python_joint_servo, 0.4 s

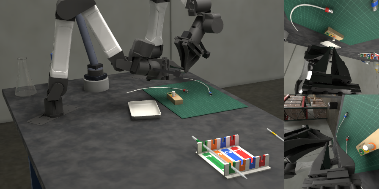R joints 46 10 142 -42 60 -111, 350 67 102, 21 93 -30, 11 -33 -94, 23. L joints 22 13 96 64 49 -78, 355 96 102, -16 -64 -75, 97 -22 -2, 11. Camera 1194 -1382 581, -54 78 -32, 82 57 -2
right.servo_j([0.796, 0.183, 2.484, -0.741, 1.047, -1.939])
right.gripper.move(0.023)
left.servo_j([0.385, 0.235, 1.679, 1.112, 0.859, -1.359])
left.gripper.move(0.011)

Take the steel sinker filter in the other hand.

right.servo_j([0.796, 0.187, 2.484, -0.755, 1.045, -1.937])
right.gripper.move(0.008)
left.servo_j([0.384, 0.235, 1.679, 1.112, 0.860, -1.360])
left.gripper.move(0.007)
